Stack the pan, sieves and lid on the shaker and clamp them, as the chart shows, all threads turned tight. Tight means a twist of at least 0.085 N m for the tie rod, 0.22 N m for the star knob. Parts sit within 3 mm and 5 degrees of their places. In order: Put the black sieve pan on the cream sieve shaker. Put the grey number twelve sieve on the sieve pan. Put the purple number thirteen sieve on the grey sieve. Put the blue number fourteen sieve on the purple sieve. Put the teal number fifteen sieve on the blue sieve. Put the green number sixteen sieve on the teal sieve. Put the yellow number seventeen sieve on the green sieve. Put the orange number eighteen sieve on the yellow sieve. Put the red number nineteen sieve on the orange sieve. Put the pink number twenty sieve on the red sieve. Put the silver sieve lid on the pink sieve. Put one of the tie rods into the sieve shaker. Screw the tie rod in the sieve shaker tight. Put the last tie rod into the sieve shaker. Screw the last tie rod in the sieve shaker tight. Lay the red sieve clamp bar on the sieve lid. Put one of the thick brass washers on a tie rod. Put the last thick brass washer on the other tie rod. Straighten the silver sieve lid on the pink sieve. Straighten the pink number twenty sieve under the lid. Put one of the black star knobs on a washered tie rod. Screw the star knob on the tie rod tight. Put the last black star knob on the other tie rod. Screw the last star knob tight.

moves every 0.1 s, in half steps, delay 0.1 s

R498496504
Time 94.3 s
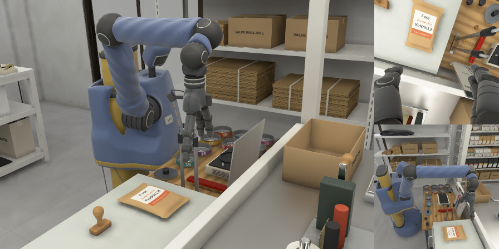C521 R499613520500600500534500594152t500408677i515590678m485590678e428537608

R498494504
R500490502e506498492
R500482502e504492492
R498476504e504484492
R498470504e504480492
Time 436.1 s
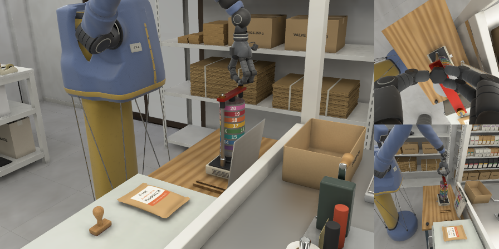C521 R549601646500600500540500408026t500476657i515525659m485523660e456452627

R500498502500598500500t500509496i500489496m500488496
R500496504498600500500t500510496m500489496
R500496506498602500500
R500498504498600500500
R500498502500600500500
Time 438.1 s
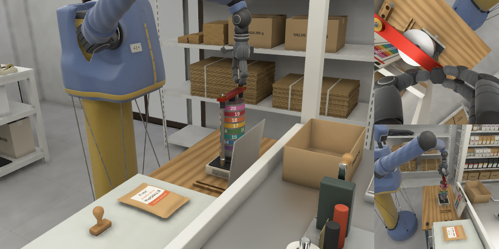C521 R550602644500600500505500600024t500476658i515522660m485521660e457487593

R496498506500594500500
R496498506498594500500e504524488
R496498506498596500500
R496498506500596500500e504524488
R498498506500598498500i500494497
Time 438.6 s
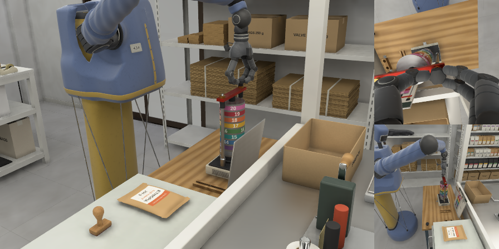C521 R549602645500600500581500558023t500476658i515521659m485522660e458493590

R498498506498598498500
R498498504498596500500e504522492
R498498502500592500500m500486494
R498498500500582500500e498500498
R498498496500554500500t500511495i500498499m500481493e496482506
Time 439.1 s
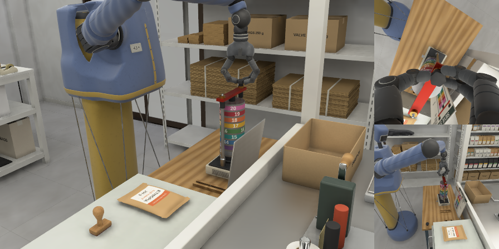C521 R549602646500600500597500475022t500478658i515517658m485526661e459498588

R496496496500528500500i500497498m500483494e494482504
R494496494502514500500
hold
hold
Rt500506497i500499499m500488497
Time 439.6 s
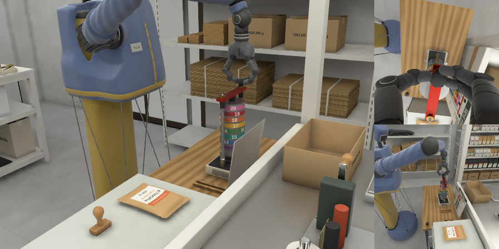C521 R550602647500600500587500451020t500479658i515514658m485528661e459494590

Rt500502499i500500499m500497499
Rt500499500i500501500m500501500
Rt500497500i500503500m500502500
Rt500496500i500504500m500502500
Rt500494500i500509500m500504500
Rt500491501i500518501m500507501
Ri500521502m500507501
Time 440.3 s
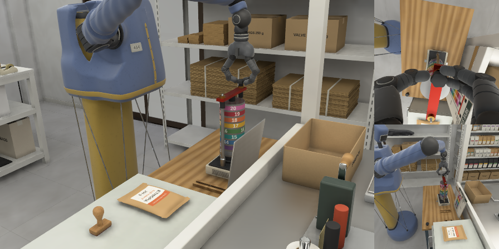C521 R549602647500600500587500451029t500473658i515516657m485532662e459494590

Ri500520502m500503500
Ri500509501m500497498
Ri500499501m500494498
Ri500495500
Ri500495500
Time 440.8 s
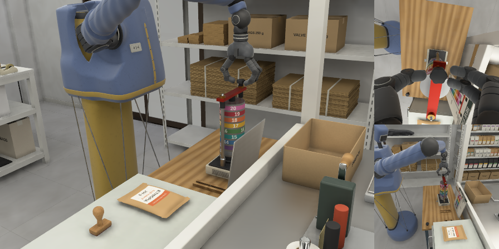C521 R549602645500600500586500450045t500467659i515536660m485533661e458494589

Ri500497500
hold
hold
hold
R498478504498498500500t500497500i500503500m500503500e492472512
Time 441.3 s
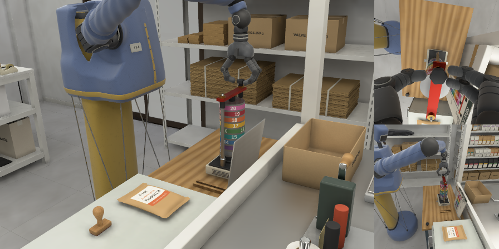C521 R549602645500600500586500450042t500467659i515532660m485532660e458494589

R494460502498494500500t500498500i500502500m500502500e480442522
R484450496500480500500i500501500e466422528
R472454490500466500500e456432518
R460466482500452500500e450458498
R452482476502440500500e446480484
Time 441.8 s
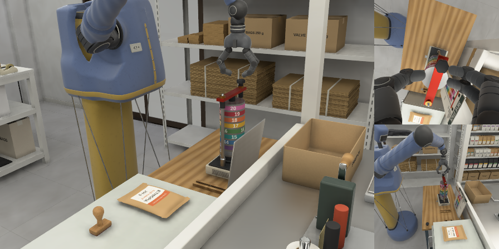C521 R545592644500600499595499467046t500465659i515534660m485533660e452479595

R448496472502434502500e448490480
R448506474500434502500e450496478
R448516476500434500500e454502476
R446526476500432500500e456508474
R446536476500432502500e460526464
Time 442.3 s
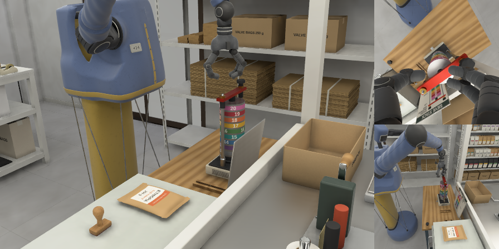C521 R531594635501600500596499529046t500465659i515533660m485533660e437476590

R446542476500434502500e462536460
R446544474500434500500e460530466
R446544474500432500500e460522472
R448544476498432500500e462522474
R448548476498434500500e462526474
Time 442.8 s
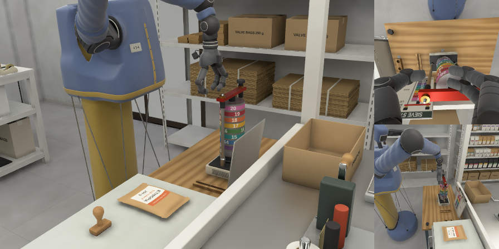C521 R516606627500600500560499580046t500465659i515533660m485533660e425482581

R446548476500434502500e460528474
R446548474500434502500e458542466
R446548474500432500500
R448548474500432500500e454560460
R446548476500434500500e450570458
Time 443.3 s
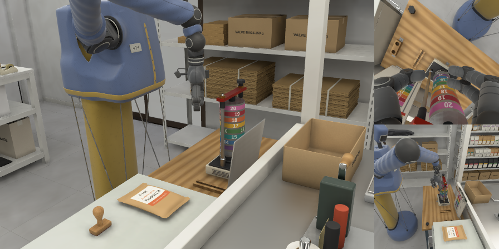C521 R501620620501600500500500600046t500465659i515533660m485533660e414490573

R446548474500434500500
R446546474498432500500
R448546476498432500500
R448548476500432502500e446566472
R446548476500434502500e442570472
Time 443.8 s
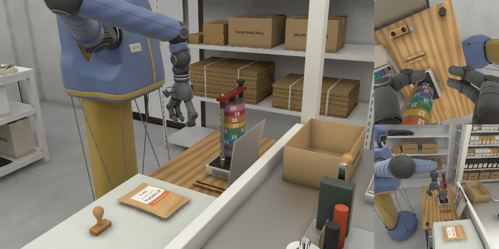C521 R487634612501600500441500580046t500465659i515533660m485533660e401504565

R446548474500434500500e442552482
R446548474498432500500
R446548476498432500500
R446548476500432500500e432568486
R448546476500434500500e428570488
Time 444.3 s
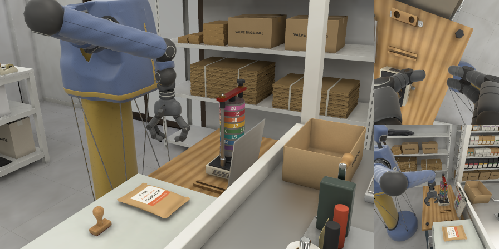C521 R472648604500600500404500529046t500465659i515533660m485533660e386518560

R446548474500434500500e432554494
R448548476500432500500e434556498
R448546476500432500500e428564500
R446548474498432500500
R446548474498434500500
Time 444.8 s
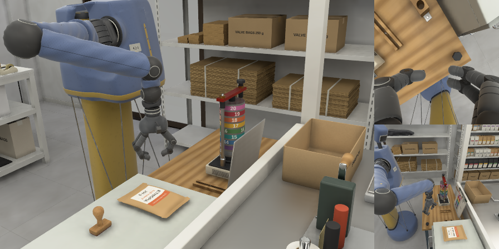C521 R458662596500600501406500466046t500465659i515533660m485533660e367535559

R448548474500434500500
R450546476500434500500
R456542480500444500500
R464540486500456500500e454542510
R478530490498472500500e460544508
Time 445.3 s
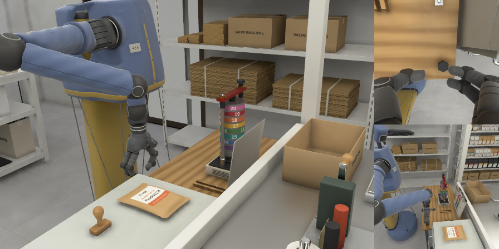C521 R445676589500600501440500420046t500465659i515533660m485533660e352545561

R486520496498484500500
R496522500500492500500
R498528502
R498520502e494516500
hold
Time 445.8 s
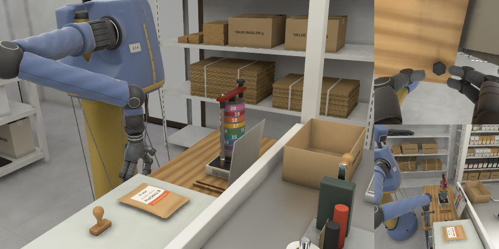C521 R442684588500600500449500414046t500465659i515533660m485533660e349551562

hold
hold
hold
hold
R502496502
hold
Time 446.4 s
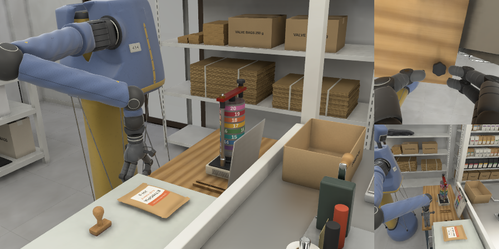C521 R442684588500600500449500414046t500465659i515533660m485533660e348553562

hold
hold
R500512498500506500500
R500528494498512500500
R500534496
R500530500500504498500
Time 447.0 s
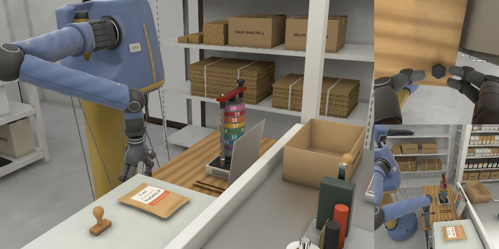C521 R442687587500600500445500416046t500465659i515533660m485533660e350553561

R500516504
hold
hold
Rt500502500i500496500m500495500
Rt500503500i500495500
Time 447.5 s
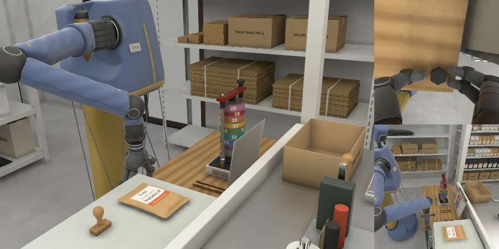C521 R442691587500600500444500417046t500465659i515533660m485533660e350555561

Rt500504500i500495500m500495500
Rt500506500i500495500m500495500
Ri500495500m500495500
Rt500504500i500495500m500495500
Rt500503500i500495500m500495500
